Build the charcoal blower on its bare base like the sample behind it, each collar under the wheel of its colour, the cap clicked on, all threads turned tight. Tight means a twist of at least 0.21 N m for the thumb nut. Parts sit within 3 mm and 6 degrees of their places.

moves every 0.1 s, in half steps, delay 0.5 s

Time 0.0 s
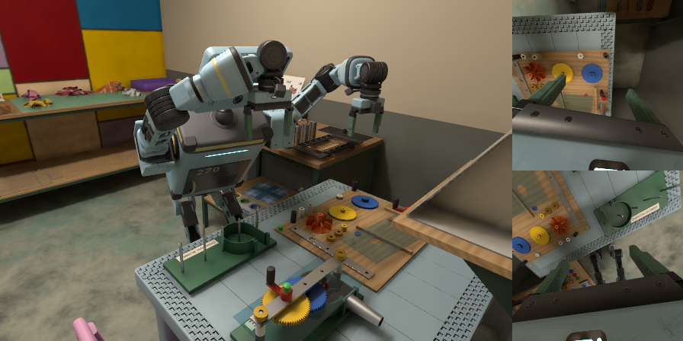C523 R509568463500600501411500455110e441549463 L600583530501600500589500546110e580543603

hold
R500496500 L500496500
R499484503e496482506 L498484501e505494502
R499470503e496466511 L499470503e509482505
R499456503e497456512 L499458503e506468504
R499452503e500454513 L498452501e503462501
R500448500e501454517 L500448500500500500500e500458500
R499452498e501456513 L502452499e498458501
R500460500497500499500e500458509 L500460500e501460502
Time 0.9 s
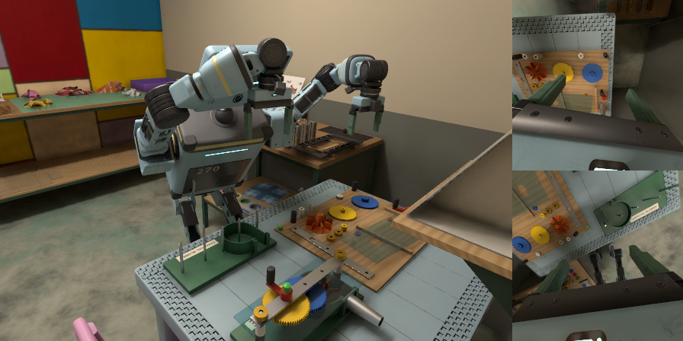C523 R509566463499600501411500455110e441547463 L600582530500600500589500546110e580543603

R502458499e499456512 L500458500e498460501
R502460499500500500500e501460511 L500460500e498462501
R500462500e502462508 L500462500e500462500
R500460500e501460511 L502460499e498460501
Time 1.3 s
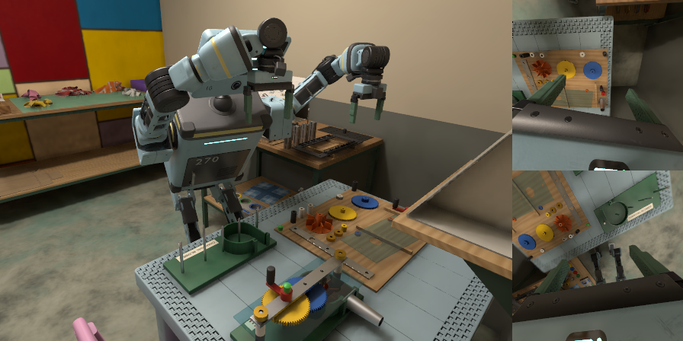C523 R508554464500600501411500455110e441537467 L600569531501600499589500546110e581535603

R500460500e501460511 L502460499e498462501
R502462499e501460511 L499460498e500464500
R501462497e500460509 L499462498e500462500
R501460497e502460508 L502462499e500462500
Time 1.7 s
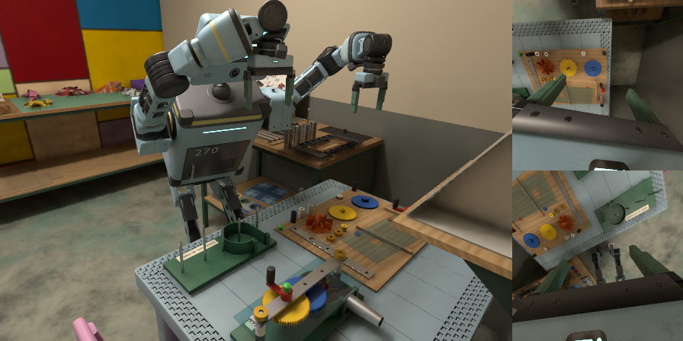C523 R509545464500600500411500455110e441528469 L600561531501600499589500546110e581526603

R501466497e501462506 L502466499e502464499
R502478499e496468502 L501476497e504470500
hold
hold
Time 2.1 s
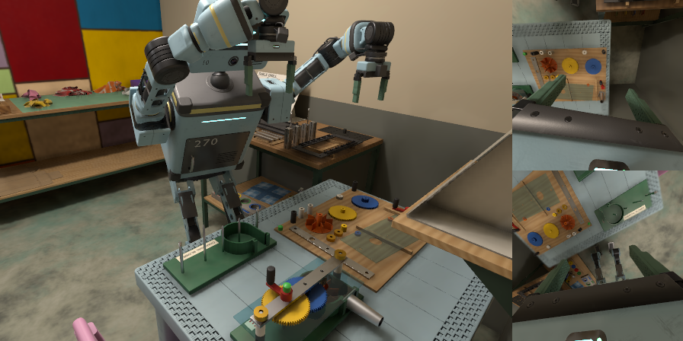C523 R509536464500600500411500455110e442519472 L600552531501600499589500546110e581517603

R499500498
R500496500500500500500
hold
hold
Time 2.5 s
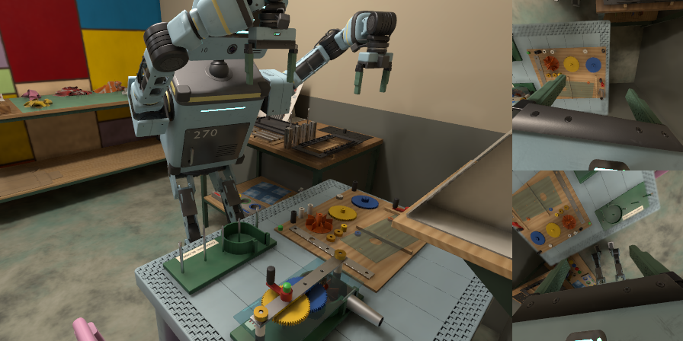C523 R509530463500600500411500455110e442511473 L600545530501600499589500546110e581510603

B501499493
B503497479
B505496463
L498500496 B507494449
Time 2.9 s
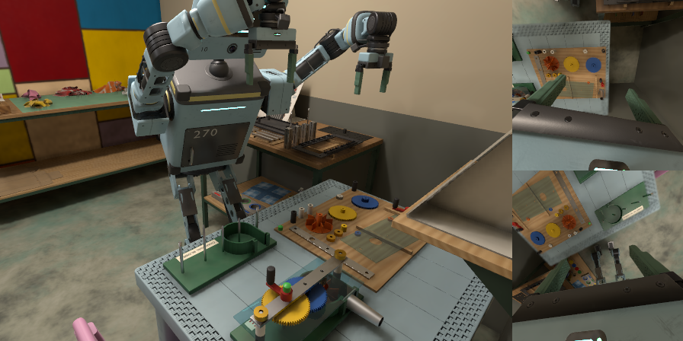C523 R509531463500600500411500455110e442511473 L600546530501600499589500546110e581509603

R498500496 B509492439
B510491433
B509491432
B508492437
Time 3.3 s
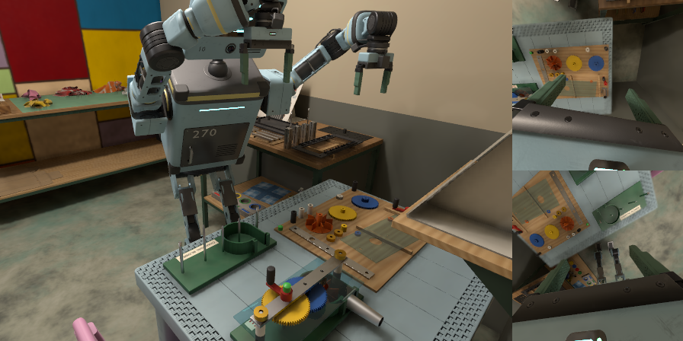C523 R504530460499600500409499458110e439511472 L598546523501600499591500542110e582509599

B508493445
B506495458
B504497473
hold
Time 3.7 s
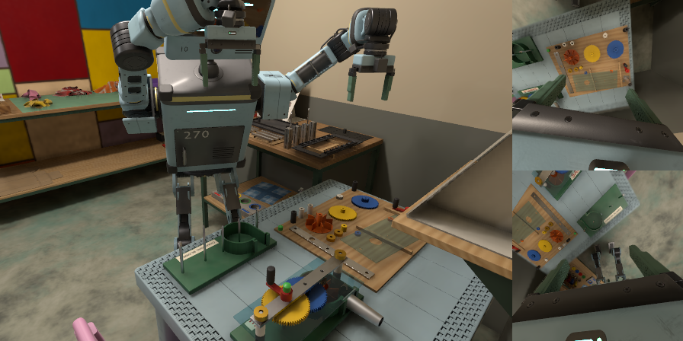C523 R480530447500600500403500476110e420511472 L584546492501600499597500524110e583509571

hold
hold
hold
hold
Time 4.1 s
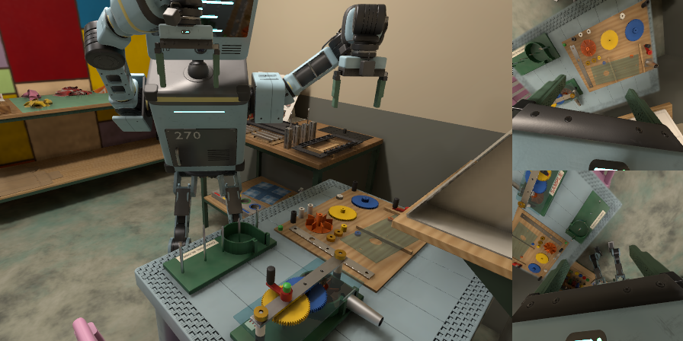C523 R459531440500600500400500491110e402511474 L569546469501600500600499509110e579509545

hold
hold
hold
hold
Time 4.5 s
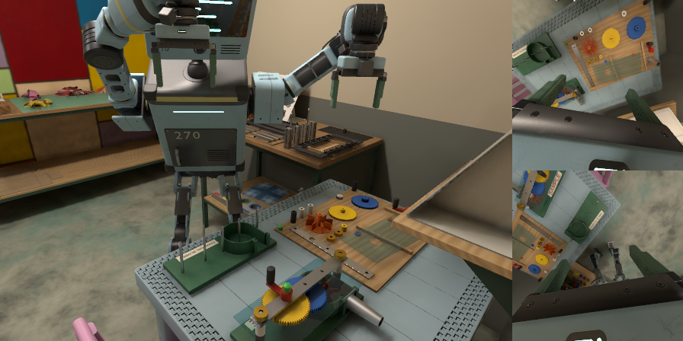C523 R459530441500600500400500492110e400511475 L568546468500600499600500509110e578509542

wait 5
L505502502500502500500
L515504504497504499500
L528508507496506497500e508508516
L538512511496510497500e509510520
L546516514496514497500e512514525
L554522517494516496500e516522530
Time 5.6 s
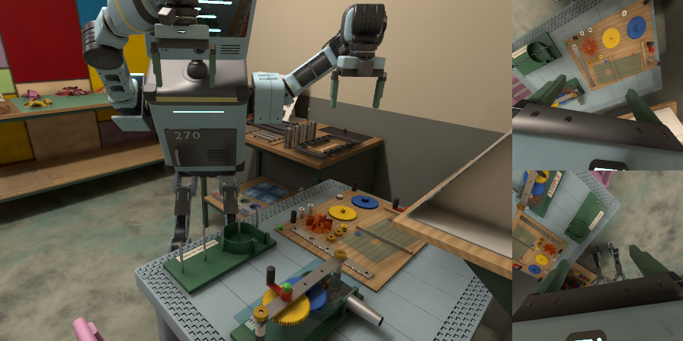C523 R458530440500600500400500492110e400511475 L568546468500600499600500509110e578509542

L560528520493520494500e521528535
L563534521495524494500e521532535
L564542523497528493500e522538534
L564550523497532493500e522544534
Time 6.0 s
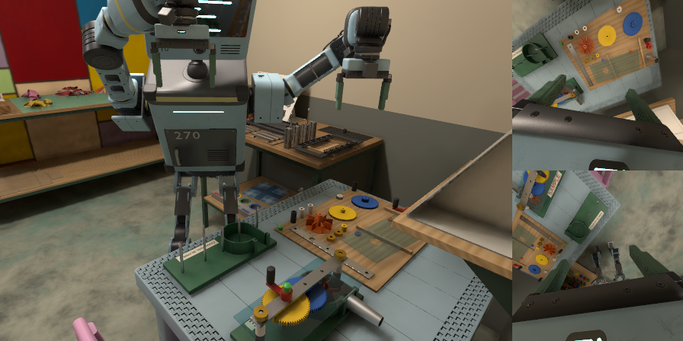C523 R458530440500600500400500492110e400511475 L574547470502600497600498504110e580511545

L563558521497536493500e523550531
L558566515498540492500e523554525
L549572510499546489500e522558518
L541578503499550489500e520562515
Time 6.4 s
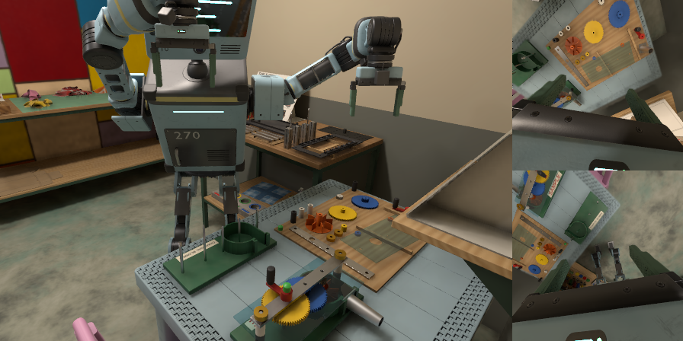C523 R458530440500600500400500492110e400511475 L586553474504600492599495489110e584517552

L531580496499554489500e519566509
L520582486501560488500e518566500
L509580476502564486500e515560489
L497578466501566484500e513564481
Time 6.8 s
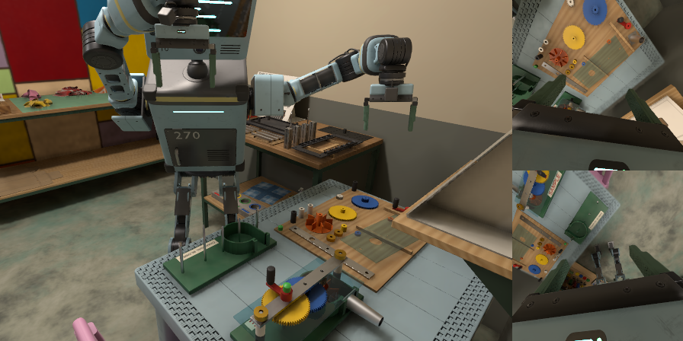C523 R458530440500600500400500492110e400511475 L600566478507599488592489463110e589528559

L488570459501568484500e510560475
L480562452502570481500e509552467
L471556447501570479500e506544462
L464548442501570478500e502540462
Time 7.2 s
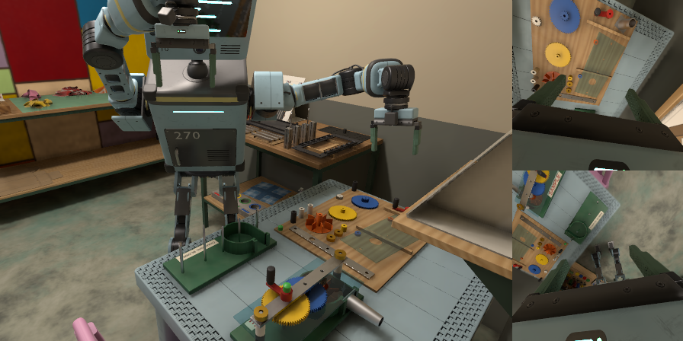C523 R459530440500600500400500492110e400511475 L607583477510598485569482429110e594542561

Re500498500 L461538441501568478500e500534458
L459530442501566478500e499528456
L459520442500562476500e498520459
L457516447500556476500e497514460
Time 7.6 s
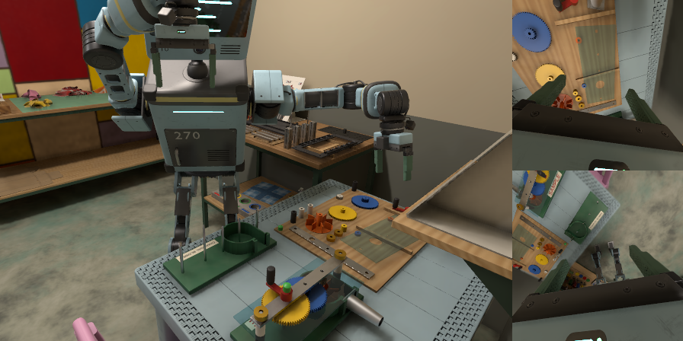C523 R458530440500600500400500492110e400511475 L605599468513597480522478405110e596555555

L459508451500552476500e496508462
L464504457501546478500e495506467
L470502463500538482500e495504471
L475500470499532485500e495502476
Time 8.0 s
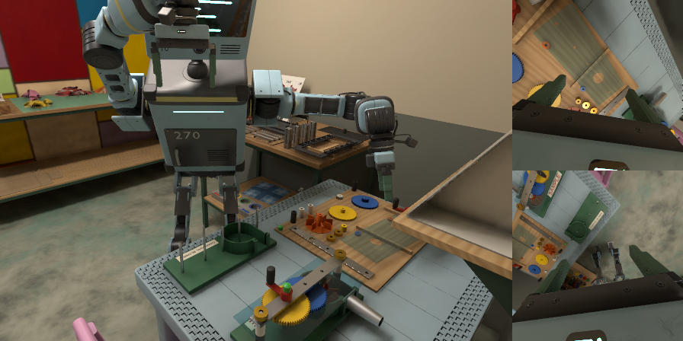C523 R458530440500600500400500492110e400511475 L597607455517595473468479407110e596563546

L480498476499524487500e497502484
L486498484500516491500e498498486
L491500491500510496500
L496498497499504498500
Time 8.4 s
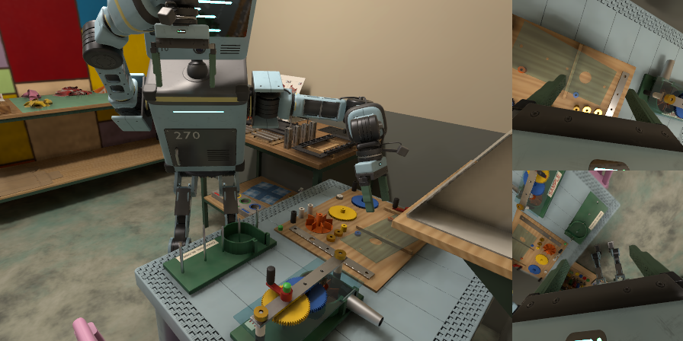C523 R458530440500600500400500492110e400511475 L588610445522591466432489427110e595565538

hold
hold
L500502500
hold
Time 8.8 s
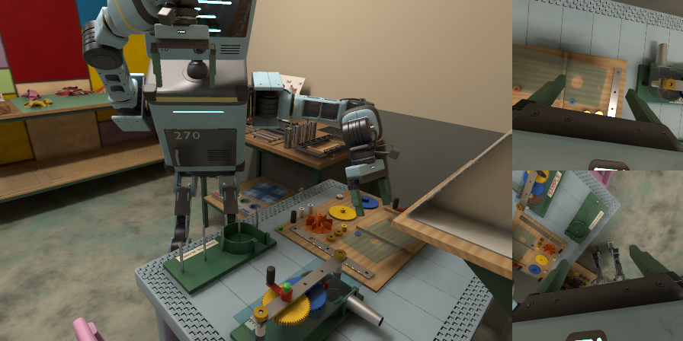C523 R458530440500600500400500492110e400511475 L584610439524589461419497442110e594566534

hold
R487508500500502500500 L500510500500500500466
R471516500500506500500 L500526500
R448528498500512500500 L500548500
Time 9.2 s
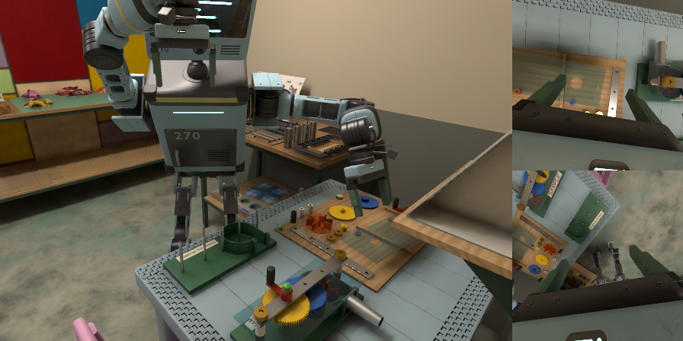C523 R458530440500600500400500492110e400511475 L583610439524589461418497443110e594565533

R429538500500516500500 L500568500
R416546500500518500500 L500578500
R416546500502520499500 L500574500498498501500
R416546500502520499500e405522500 L500556500
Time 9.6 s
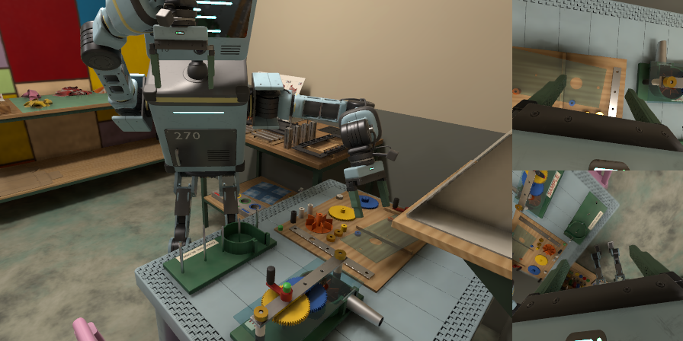C523 R457532440499600500400499493110e399511474 L583611439524589461418497443101e594566533

R416546500500518500500e409522508 L501536502500500500500
R415546502500518500500e411526513
R414550505500520500500e415532516 L498504501
R417550512500520500500e415532522
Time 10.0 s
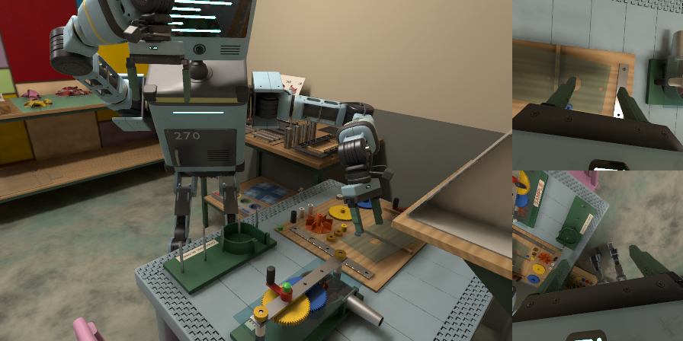C523 R441540440499600500400499505110e381515471 L583626439524589461418497443076e594569533

R422550521502520499500e420530527
R422550528502522499500
R424550531500522500500
R424554531501522502500
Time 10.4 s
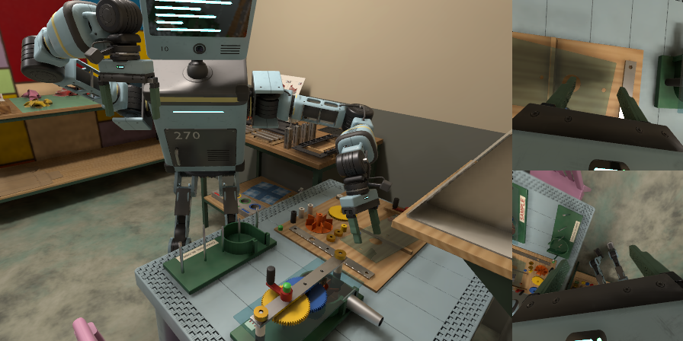C523 R423551441500600500402500520110e360520472 L583633439524589461418497443076e593571533

R426552530501520502500
R425552529500520500500
R422554528500522500500e436540557
R424556522500524500500e443540558
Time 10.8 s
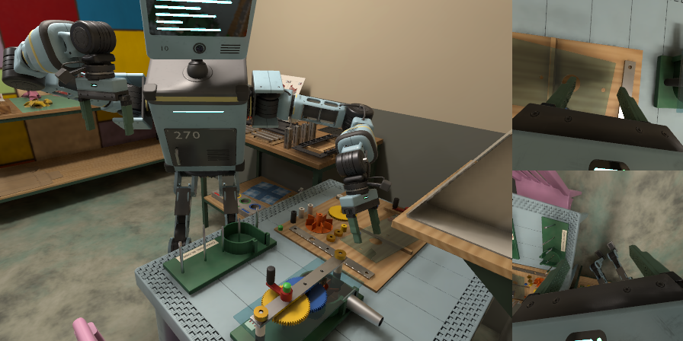C523 R405562446500600500406500535110e342527478 L583633439524589460418497443076e593570533

R426558517502524499500e451542556
R426560512502524499500e453544560
R426560512500524500500e461542558
R428560512500524500500e464538561
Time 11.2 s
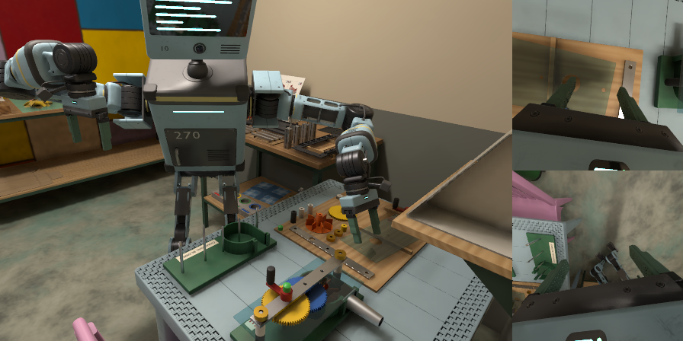C523 R389574453500600500413500550110e327537488 L583633439524589460418497443076e593570533

R432556510500522500500
R448542507501518502500
R467528505501512502500
R486512502 L502500499
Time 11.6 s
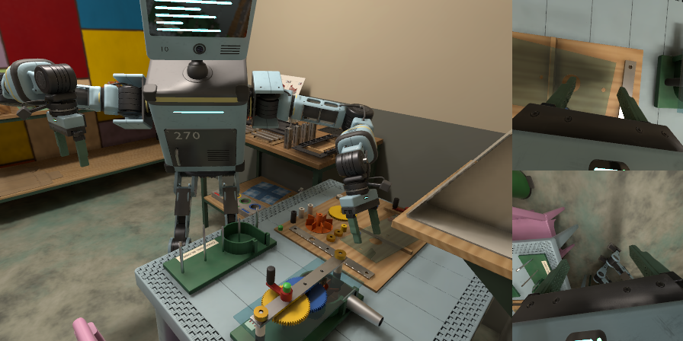C523 R373586457501600501424500565110e315546501 L583633439524589461418497443076e593571533

hold
R500500500498500501500
hold
hold
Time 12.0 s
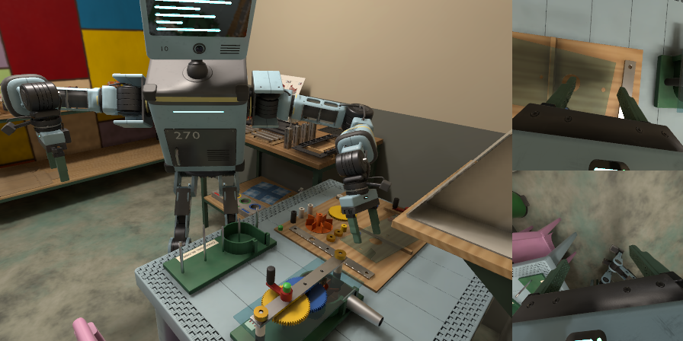C523 R360597459500600501434499575110e309553513 L583633439524589460418497443076e593571533

L499510498
L499520498
L500524500
L500520500
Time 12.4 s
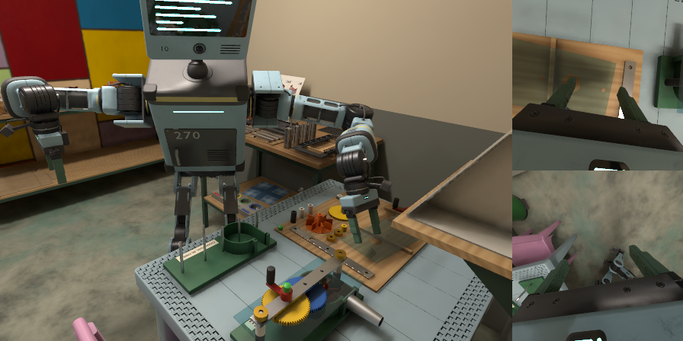C523 R359598459500600500435500576110e308554515 L583633439524589461418497443076e593571533

L500520500
L500520500
L501518502
L500512500
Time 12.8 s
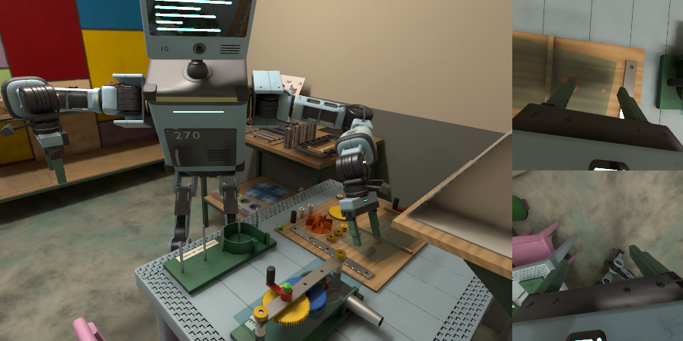C523 R359598459500600500435500576110e308554515 L583635439524589461418497443076e593571532

L500504500
hold
hold
L500500500498500501481
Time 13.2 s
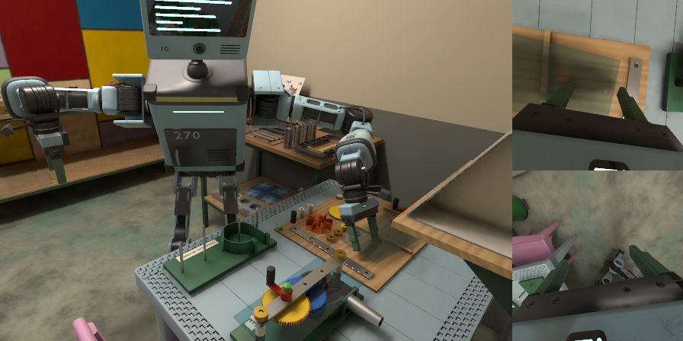C523 R359598459500600500435500576110e308554515 L583640439524589461418497443076e593573532

hold
hold
hold
hold
hold
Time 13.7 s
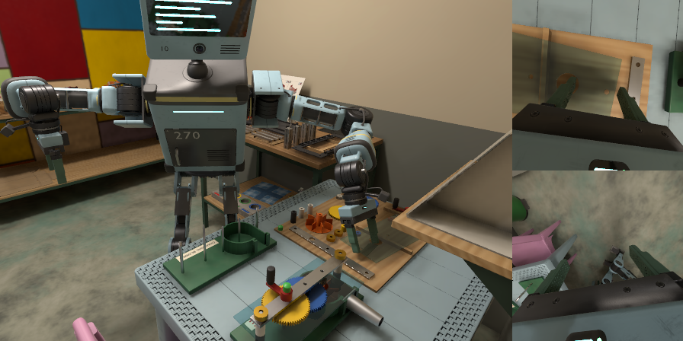C523 R359598459500600500435500576110e308554515 L583641439524589461418497443076e593573531

L502490499
L510482498502500499500
L531486494503500496500
L545500492505500496500
L534512493503500496500
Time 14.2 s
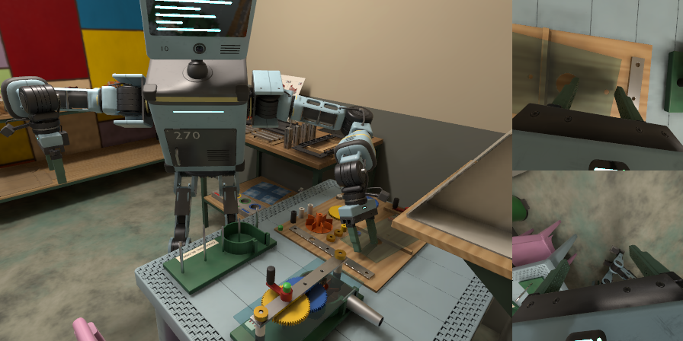C523 R359598459500600500435500576110e308554515 L583641439524588460418496443066e593573532

L516518497
L504512500
hold
L500500500
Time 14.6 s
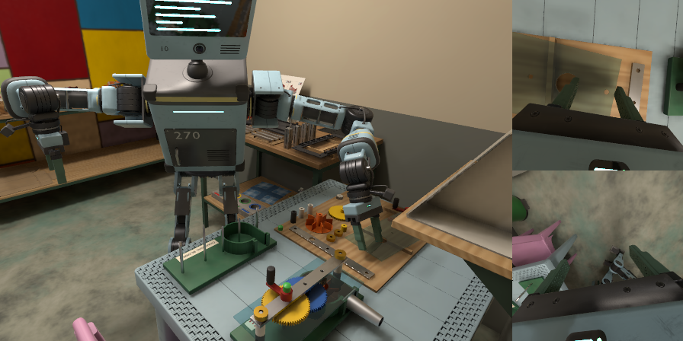C523 R359598459500600500435500576110e308554515 L588638438525589461418498443066e593572532

hold
L500502500500500500510
L500500500500500500508
hold
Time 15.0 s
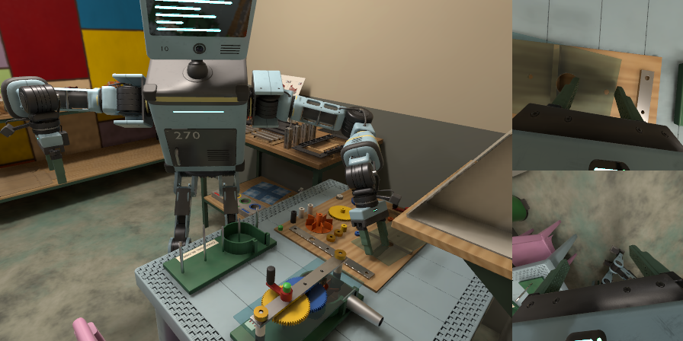C523 R359598459500600500435500576110e308554515 L591641437526589462418499443066e593573531

hold
L500498500
L501488502
L504478509503500501500
L518468529507498506500
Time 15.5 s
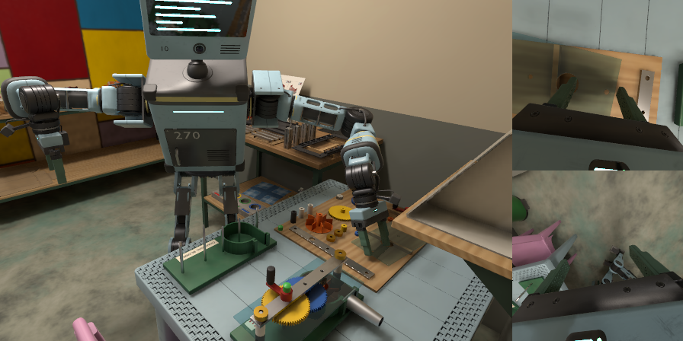C523 R359598459500600500435500576110e308554515 L591641437526589462418499443074e593573531

L533462551513498509500
L542472571517498512500
L550486583520498515500
L552496586520498515500
L552502586520498515500
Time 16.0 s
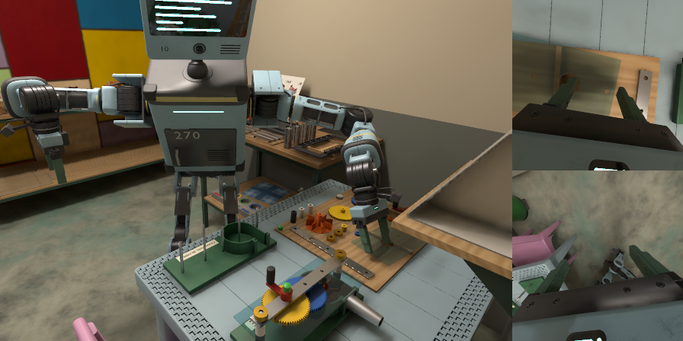C523 R359598459500600500435500576110e308554515 L592639438526589462418499443074e593572532

L552506588521498517500
L552508586520498515500
L550510583519498513500
L544512574519498513500
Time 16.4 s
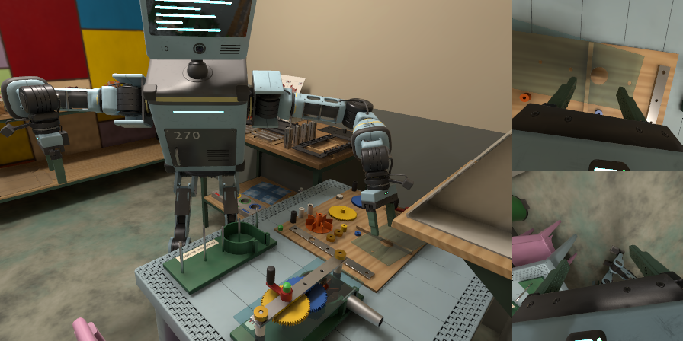C523 R359598459500600500435500576110e308554515 L600633452518595474419499441074e595567542

L532514554513498509500
L519516531507498506500
L509510514
hold
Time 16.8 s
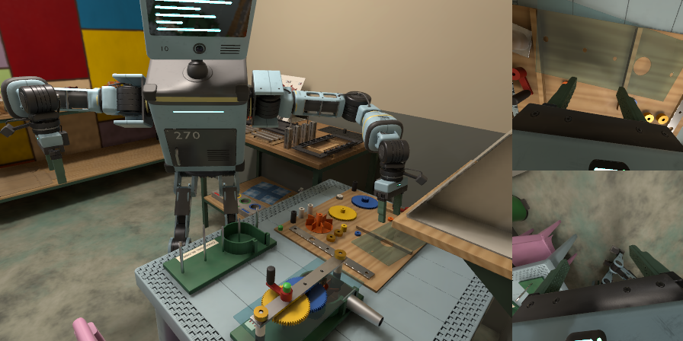C523 R359598459500600500435500576110e308554515 L612634471507599488420499440074e596562551

L500500500502500499500
hold
hold
hold
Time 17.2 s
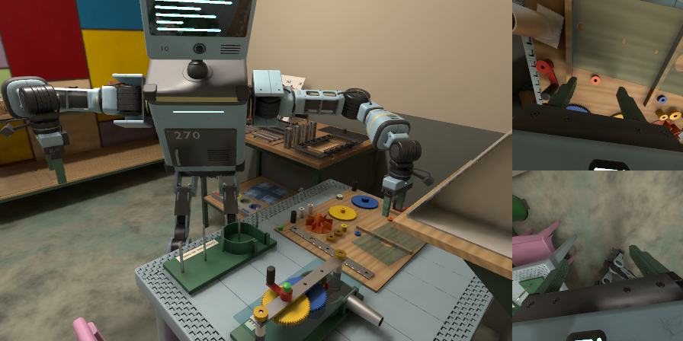C523 R359598459500600500435500576110e308554515 L619637483500600498421499439074e596561554

L499500498500500500460
hold
hold
hold
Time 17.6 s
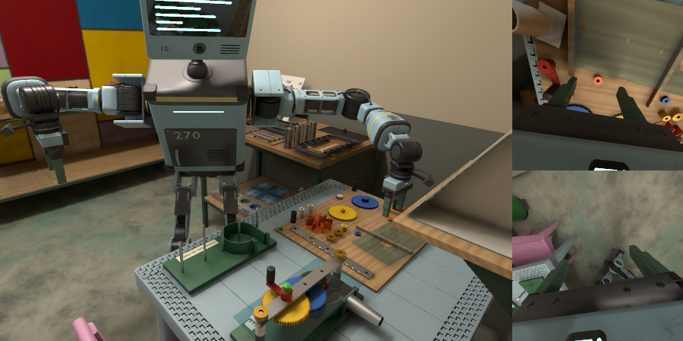C523 R359598459500600500435500576110e308554515 L619637484500600499421500439074e596561554

hold
hold
L500504500
L500514500
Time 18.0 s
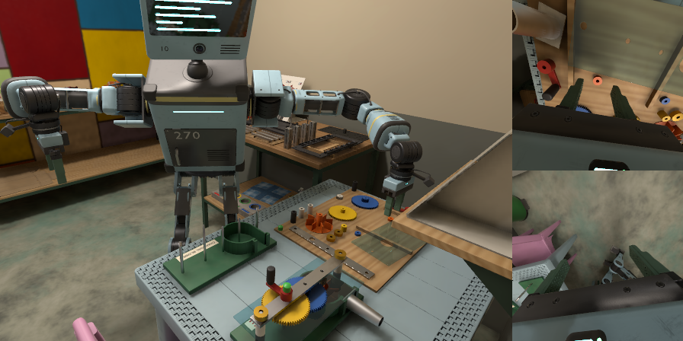C523 R359598459500600500435500576110e308554515 L619637483500600499421500439044e596561554

L498524501
L500530500
L500528500
L500520500
L500510500
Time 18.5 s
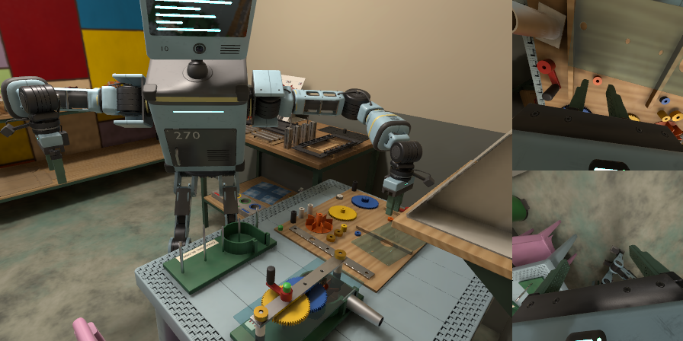C523 R359598459500600500435500576110e308554515 L619638483500600499421500439034e596561554

L500504500
hold
hold
hold
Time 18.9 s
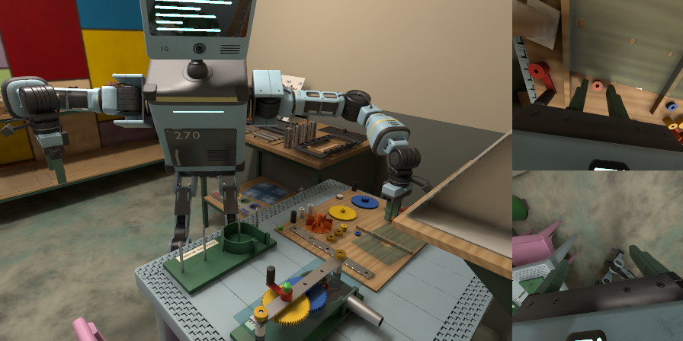C523 R359598459500600500435500576110e308554515 L619643483500600499421500439034e596562552

L500500500500500500477
hold
hold
hold
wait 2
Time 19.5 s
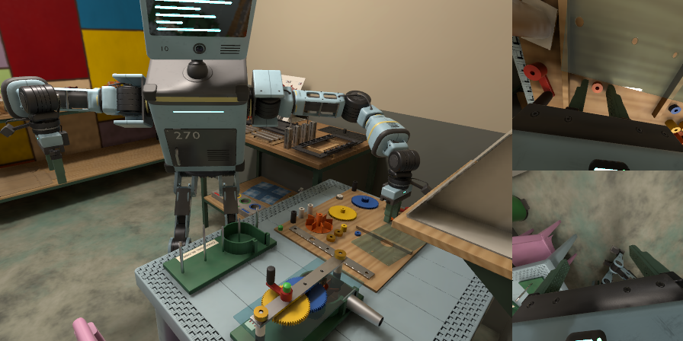C523 R359598459500600500435500576110e308554515 L619645483500600499421500439034e596563552

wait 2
L495486498
L487470495
L461456487
L431450479
L409456472500498500500
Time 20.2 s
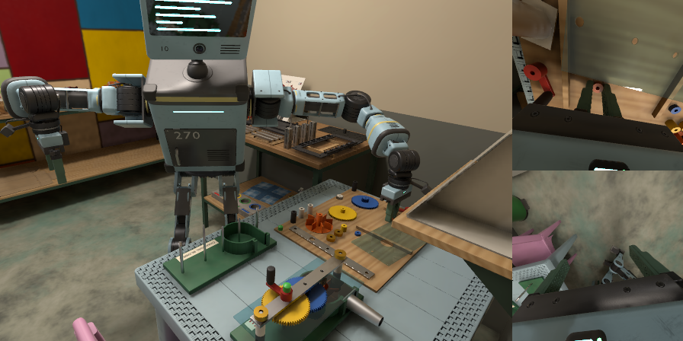C523 R359598459500600500435500576110e308554515 L619645483500600499421500439018e596563552

L401466469
L397476469501498502500
L394480468501498502500
L393482466500498500500
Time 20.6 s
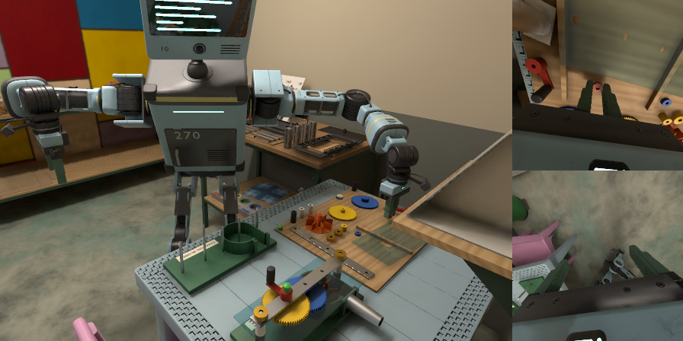C523 R359598459500600500435500576110e308554515 L615639482500600499421500439018e596561554

L393484466501498502500e499518450
L393484466501498502500e495514443
L393484466500498500500e492520440
L394486468500496500500e488520433
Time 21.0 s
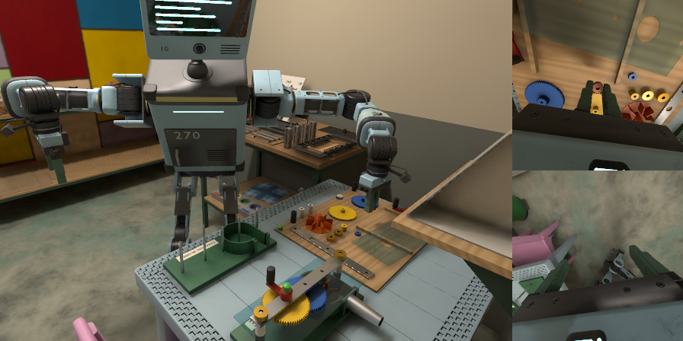C523 R359598459500600500435500576110e308554515 L594631476500600499422500438018e596562552

L397486469e480524425
L394482468e476522421
L394486468501498502500e470518417
L394486468
